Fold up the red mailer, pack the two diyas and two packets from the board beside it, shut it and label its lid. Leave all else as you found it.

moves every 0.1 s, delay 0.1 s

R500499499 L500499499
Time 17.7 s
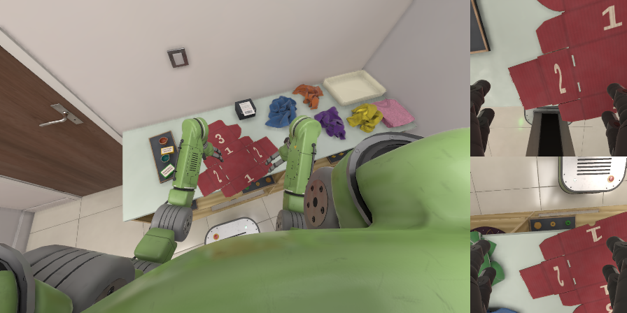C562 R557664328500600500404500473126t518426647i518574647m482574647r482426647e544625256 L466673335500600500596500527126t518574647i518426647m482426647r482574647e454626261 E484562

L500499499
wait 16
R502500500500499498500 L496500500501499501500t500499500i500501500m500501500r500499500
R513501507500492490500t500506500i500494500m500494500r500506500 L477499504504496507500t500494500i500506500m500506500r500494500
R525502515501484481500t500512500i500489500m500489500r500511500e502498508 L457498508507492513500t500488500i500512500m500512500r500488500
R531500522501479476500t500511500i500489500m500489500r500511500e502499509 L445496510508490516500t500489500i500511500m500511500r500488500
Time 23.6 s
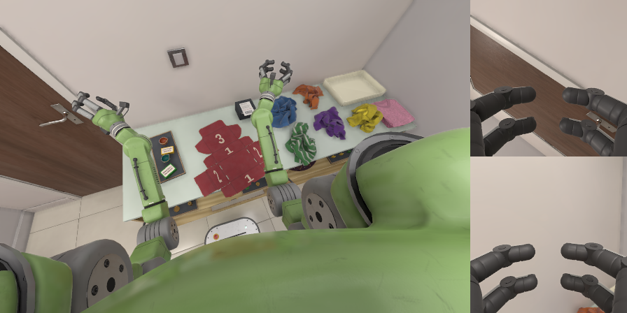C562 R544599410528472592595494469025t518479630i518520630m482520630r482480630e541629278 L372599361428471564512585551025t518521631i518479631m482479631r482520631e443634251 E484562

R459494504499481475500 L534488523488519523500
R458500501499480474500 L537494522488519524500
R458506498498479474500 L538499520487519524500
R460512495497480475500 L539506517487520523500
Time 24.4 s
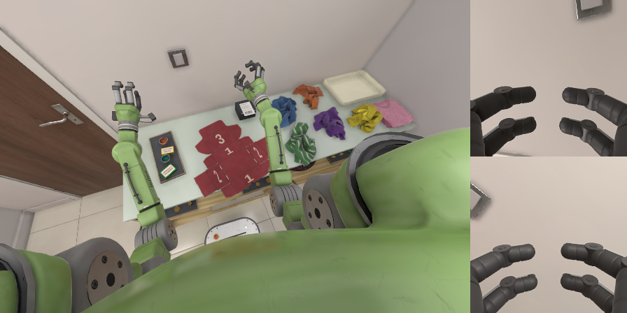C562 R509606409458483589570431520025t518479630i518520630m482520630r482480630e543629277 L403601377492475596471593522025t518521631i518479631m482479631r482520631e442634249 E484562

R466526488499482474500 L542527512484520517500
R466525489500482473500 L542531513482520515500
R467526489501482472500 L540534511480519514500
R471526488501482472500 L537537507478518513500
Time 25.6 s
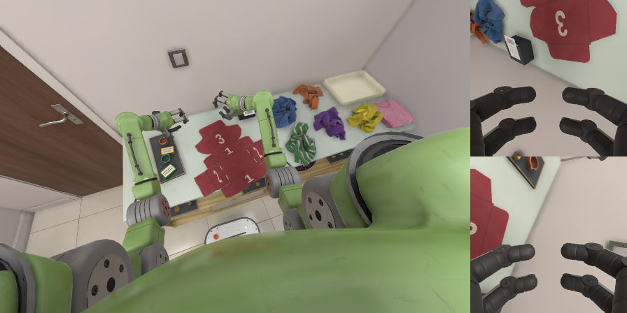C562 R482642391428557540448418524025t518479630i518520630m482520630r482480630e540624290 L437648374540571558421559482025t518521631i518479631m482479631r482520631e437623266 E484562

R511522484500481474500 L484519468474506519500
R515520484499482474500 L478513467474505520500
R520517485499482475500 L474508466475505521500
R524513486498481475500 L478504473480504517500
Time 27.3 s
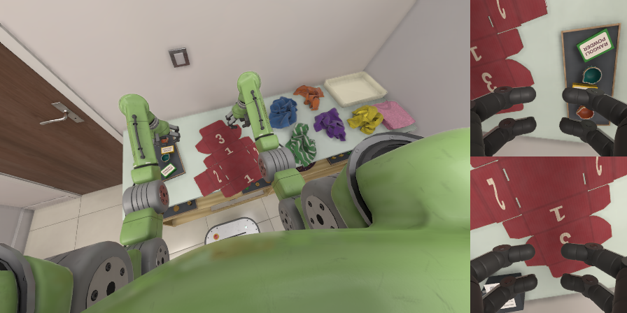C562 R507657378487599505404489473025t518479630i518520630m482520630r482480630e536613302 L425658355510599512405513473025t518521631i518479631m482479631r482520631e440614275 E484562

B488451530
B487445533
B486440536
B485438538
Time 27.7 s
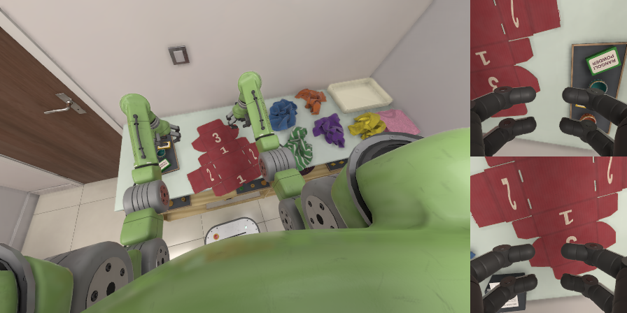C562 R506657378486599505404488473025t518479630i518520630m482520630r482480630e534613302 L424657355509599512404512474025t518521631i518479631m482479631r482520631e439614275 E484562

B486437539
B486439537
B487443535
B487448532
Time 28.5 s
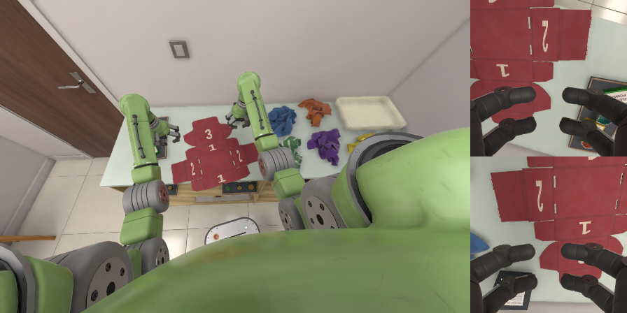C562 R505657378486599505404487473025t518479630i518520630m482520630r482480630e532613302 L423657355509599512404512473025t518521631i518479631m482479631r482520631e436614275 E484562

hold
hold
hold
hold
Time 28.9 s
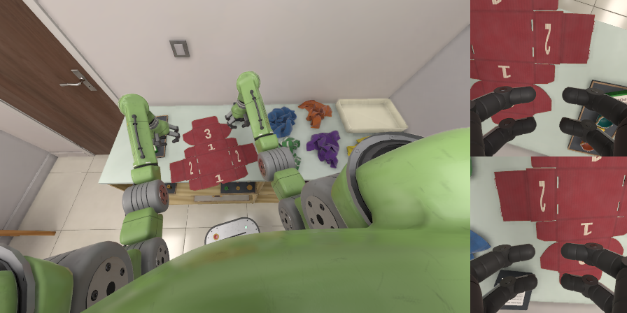C562 R505657378486599505404488473025t518479630i518520630m482520630r482480630e533613302 L423657355509599512404512473025t518521631i518479631m482479631r482520631e437614275 E484562

hold
hold
hold
hold
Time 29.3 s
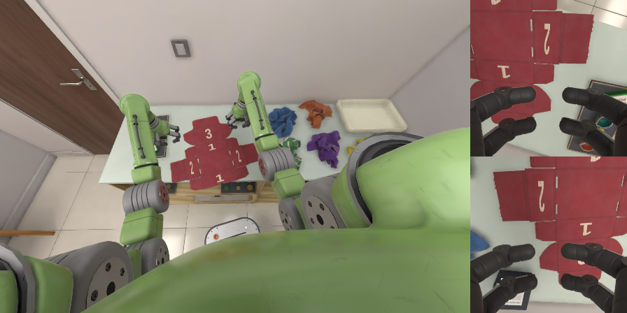C562 R506657378486599505404488473025t518479630i518520630m482520630r482480630e534613302 L424657355509599512404512473025t518521631i518479631m482479631r482520631e438614275 E484562

hold
hold
R500500499 L500500499
R500505499e500505502 L500505499e500505501
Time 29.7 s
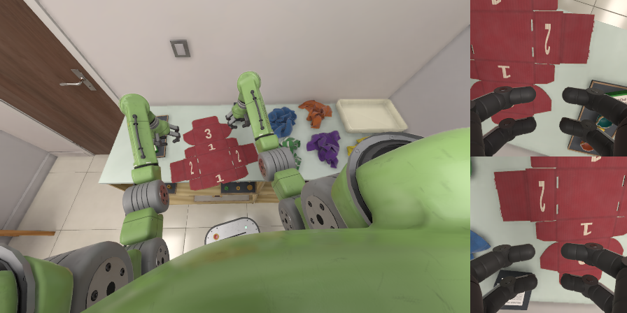C562 R506657378486599505404488473025t518479630i518520630m482520630r482480630e534613302 L424657355509599512404512473025t518521631i518479631m482479631r482520631e438614275 E484562

R501512499e500513501 L501512499e500513501
R501520498e500520501 L501520498e500520501
R501525499e500523501 L501525499e500523501
R500527499e500524501 L500526499e500524501
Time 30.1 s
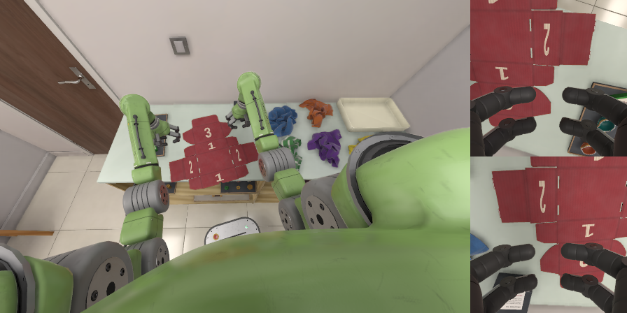C562 R506657378486599505404488473025t518479630i518520630m482520630r482480630e534613302 L424658355509599512404512473025t518521631i518479631m482479631r482520631e438614275 E484562

R500525499e500524501 L500525499e500524501
R500523498e499524501 L500523499e500524501
R500522498e499524502 L500523498e500524502
R500522499e499523502 L500522499e499523502
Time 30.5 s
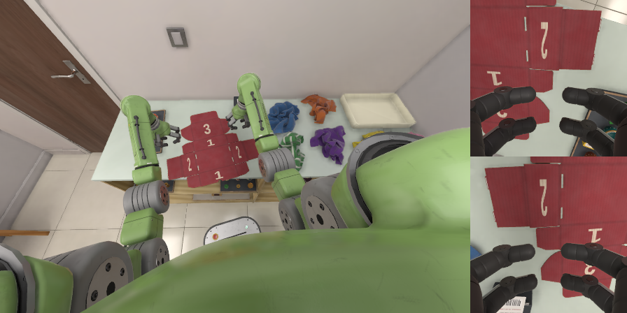C562 R506659378486599505404488473025t518479630i518520630m482520630r482480630e534613301 L424659355509599512404512473025t518521631i518479631m482479631r482520631e438614274 E484562

R500522499e499522502 L500522499e500523502
R500522499e500522502 L501521499e500522502
R500520499e500522502 L501520499e500521501
R501514499e499519502 L500515499e499519502
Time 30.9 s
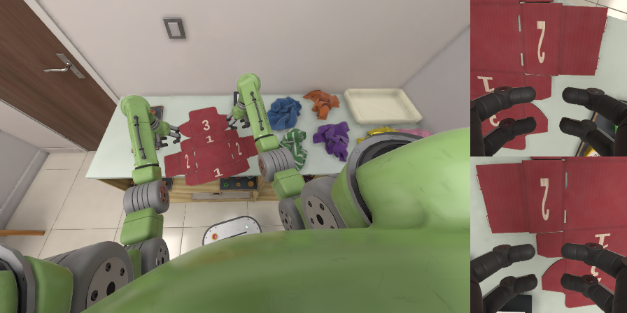C562 R506659378486599505404488473025t518479630i518520630m482520630r482480630e534613302 L424659355509599512404512473025t518521631i518479631m482479631r482520631e438614275 E484562

R501507499 L500508499
L500501499
hold
hold
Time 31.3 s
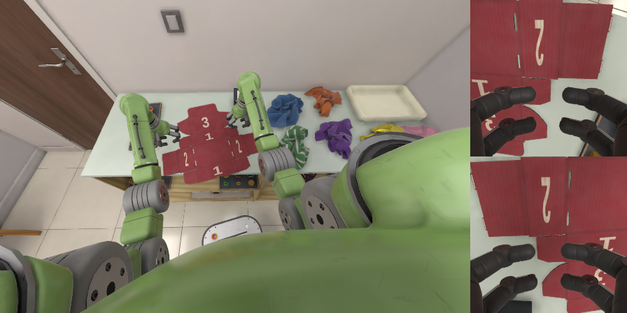C562 R506657378486599505404488473025t518479630i518520630m482520630r482480630e534613302 L424657355509599512404512474025t518521631i518479631m482479631r482520631e438614275 E484562

hold
hold
E511496
E534489
E557482
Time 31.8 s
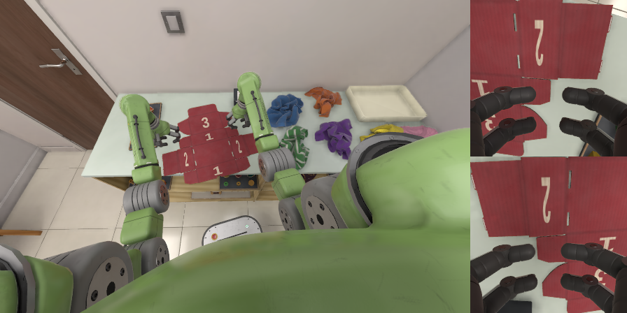C562 R507658378486599505404488474025t518479630i518520630m482520630r482480630e534613302 L424658355509599512404512474025t518521631i518479631m482479631r482520631e438614275 E484562

E565479
E551484
hold
hold
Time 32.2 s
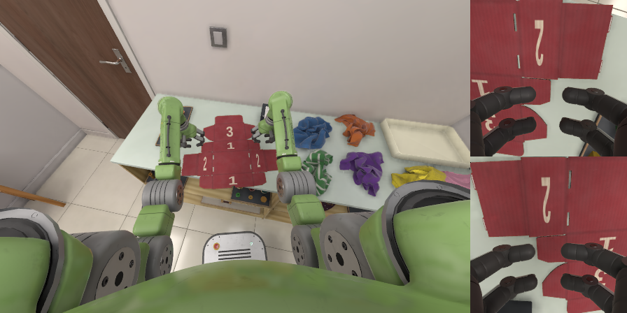C558 R539659371488599508401488496025t518479630i518520630m482520630r482480630e548614291 L454659368512599509401512496025t518521631i518479631m482479631r482520631e449615287 E498558

hold
hold
hold
hold
R501516507499500501500 L503516507498500499500
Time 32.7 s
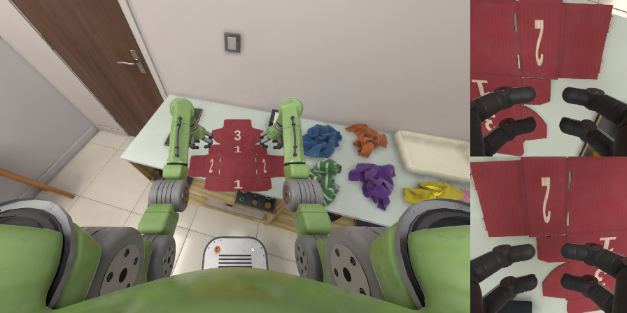C557 R545659369488599508401488501025t518479630i518520630m482520630r482480630e551615288 L460659370512599509401512501025t518521631i518479631m482479631r482520631e452616289 E500557

R502532516497500501500 L506532516497500499500
R502542522496499502500 L507541521496501499500
R502541523496499502500 L507541522496501498500
R503541521497499501500 L507541521497500498500
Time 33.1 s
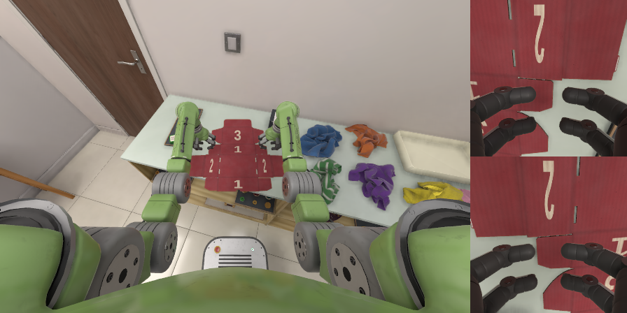C557 R545672376486599503401486500025t518479630i518520630m482520630r482480630e552615295 L462672376514599504401514501025t518521631i518479631m482479631r482520631e452616295 E500557

R503537518498500501500 L506537519498500499500
R501523510499500501500 L504523510499500499500
R500508503
L500500498501500500500
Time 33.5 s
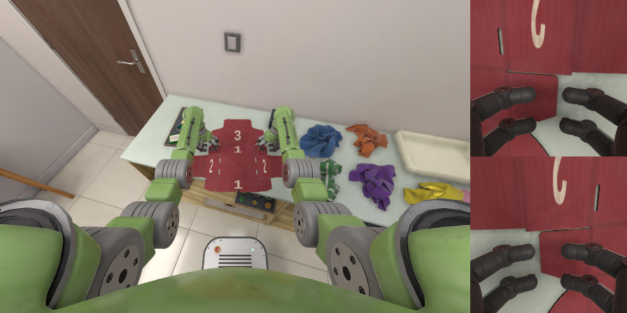C558 R546684382484599499401484501025t518479630i518520630m482520630r482480630e553612304 L464685382516599499401516500025t518521631i518479631m482479631r482520631e453613305 E500557

hold
hold
hold
R500500500 L500500500
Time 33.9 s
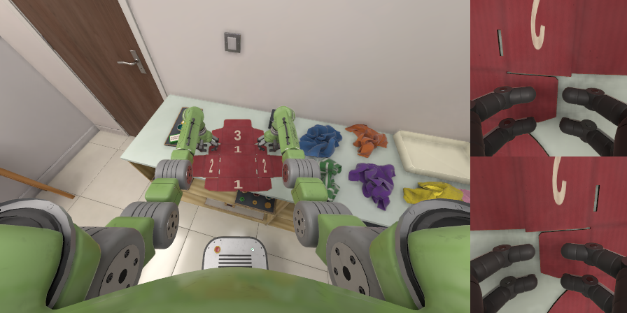C557 R546684382484599500401484501025t518479630i518520630m482520630r482480630e553612305 L464684383516599500401516500025t518521631i518479631m482479631r482520631e453613305 E500557

R500501500 L500500500
R500500499
hold
hold
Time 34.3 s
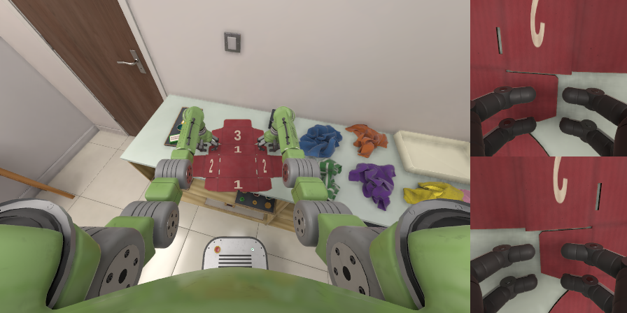C557 R546685382484599500401484501025t518479630i518520630m482520630r482480630e553612305 L464685383516599500401516500025t518521631i518479631m482479631r482520631e453613305 E500557

hold
R500506499 L500505499
R500512499 L500512499
R500516498 L500516499
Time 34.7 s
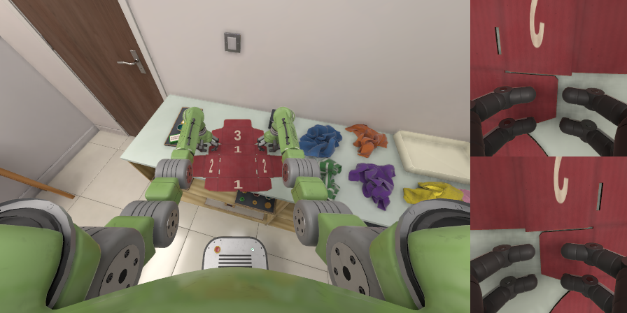C557 R546687383484599500401484501025t518479630i518520630m482520630r482480630e553612306 L464686383516599500401516500025t518521631i518479631m482479631r482520631e453613306 E500557

R500514498 L500514499
R500509498 L500509499
hold
Rt500499502r500498502
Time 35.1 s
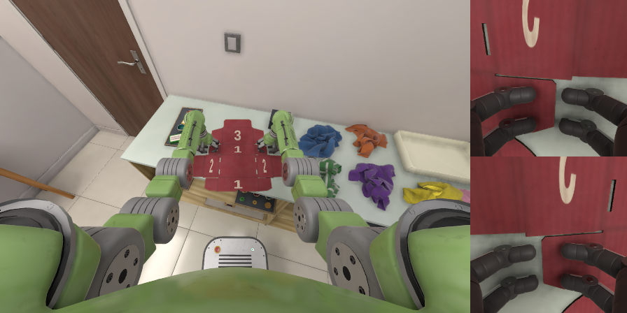C557 R547690383485599501401485500024t518481629i518520630m482520630r482481629e553613308 L464690384515599501401515501024t518520629i518479631m482479631r482519630e453613308 E500557

Lr500502501
L501504497
R497503496t500498503r500497503 L502502497
R495502494500501501500 L503501496499501499500t500502502r500503502
R493501493t500498503r500497503 L506501496t500502502
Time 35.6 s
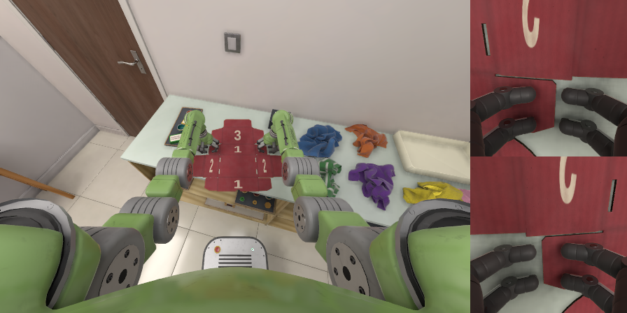C557 R546690383485599501401485501024t518480629i518520630m482520630r482481630e553613307 L464690384515599500401515501024t518520630i518479631m482479631r482520630e453613308 E500557

R491502493 L507501496t500501502
R491502495 L508501497t500501502
R491501497r500499501 L508500497
R491493498499501500500 L508492498500500501500r500500501
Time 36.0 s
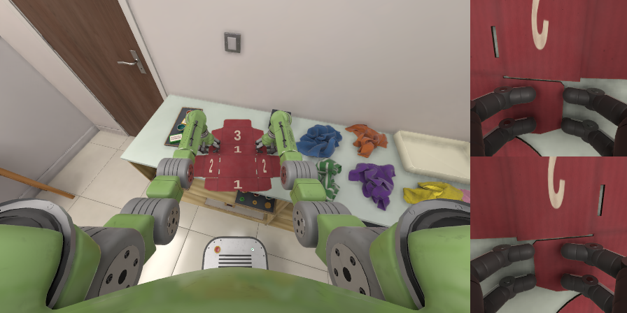C557 R544689382485599501401485501026t518478631i518520630m482520630r482478632e552614305 L466690383515599500401515501026t518522631i518479631m482479631r482522631e454613307 E500557

R491484498499501499500 L508483498t500498500r500498500
R489477498t500505498r500504498 L511476499t500495499r500495499
R486475498501500501500t500507497r500506497 L514475498t500493497r500493498
R481477498501500504500t500509496r500507496 L519477497500500497500i500501500m500501500r500494497
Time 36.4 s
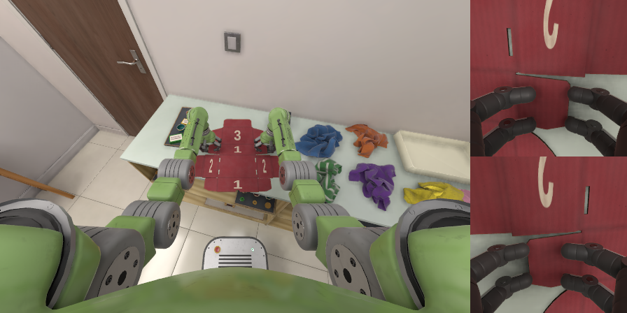C557 R542684381487599500401487502031t518473634i518520630m482520630r482473634e550613303 L468684382514599500401514501031t518527634i518479631m482479631r482527633e455612305 E500557

R477481498500500506500t500507497i500499500m500499500r500506497 L522481497500501494500t500492495i500504498m500504498r500492495
R475487499499500510500t500507497i500496499m500496499r500507497 L525487497499501490500t500492496i500506497m500506497r500492496
R474492499499500512500t500505498i500495498m500495498r500506498 L525492497499500488500i500505498m500505498r500494498
R473496499500500513500t500504500i500495498m500495498 L525496498499500487500i500504499m500504499r500496500
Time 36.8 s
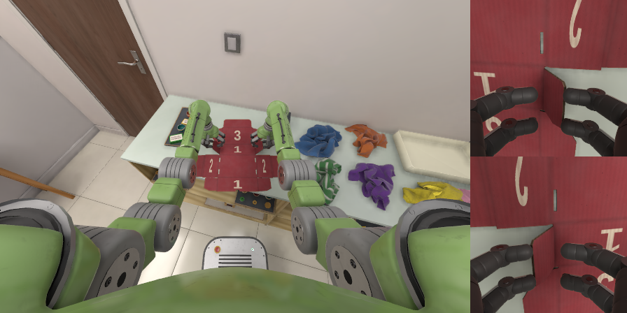C557 R534675382480598501402480502025t518478629i518519630m482519630r482479629e549611305 L475675383520598500402520502021t518520629i518483629m482483629r482520628e456610306 E500557

R473500499500500513500t500502501i500496498m500496498r500503500 L525499498499500487500t500498501i500503499m500503499r500497500
R474507498500500513500t500502501i500496498m500496498r500503500 L525507498500500488500r500497500
R477515498500500511500i500499500m500499500e499508502 L523515498500500489500t500501502i500499501m500499501r500500502e501508501
R482522498500500507500t500499502i500502501m500502501r500499502 L518523497500500493500t500503502i500497501m500497501r500502502
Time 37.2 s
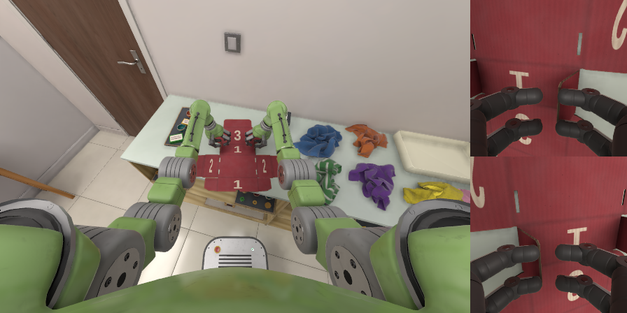C557 R524674382464593501407464502014t518484628i518514628m482514628r482485627e549611304 L486674383536593500407536502012t518515627i518487628m482487628r482515627e457610306 E500557

R488525499t500495502i500507503m500507503r500493504 L513524498t500504502i500493503m500493503r500507504
R492523499t500494503r500494503 L508522499r500508503
R495518498t500494502 L504518498500500499500t500503501r500507503
R499501498r500497501 L501501498r500505502
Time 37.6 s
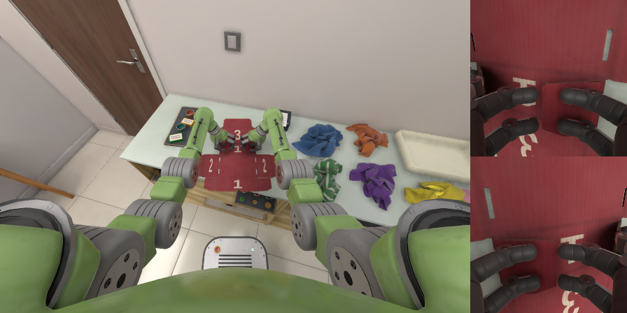C557 R518683381458591500409458502022t518480630i518518630m482518630r482482630e547612305 L492682382542591499409542502022t518519630i518481630m482481630r482519630e458612306 E500557

R503484498r500499500 L497484498r500504502
R508477499 L491476499
R513477498 L486478498r500501500
R517478499t500501500 L483479499r500499500
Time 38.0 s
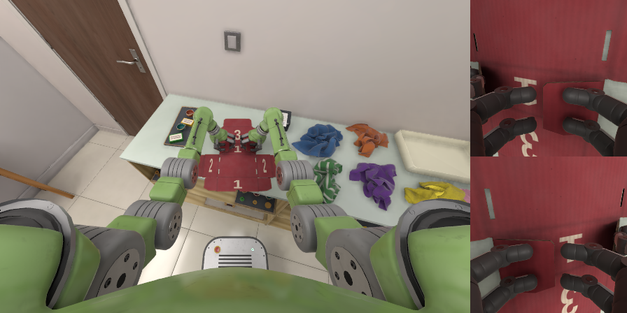C557 R519679381458591501409458502027t518477631i518520630m482520630r482480631e548612304 L491679382542591499409542502025t518521631i518480631m482480631r482524632e457611305 E500557

R518478499t500502500 L482478499r500497499
R518477499 L482476499
R517477498 L484477499r500497499
R511485498 L489485499
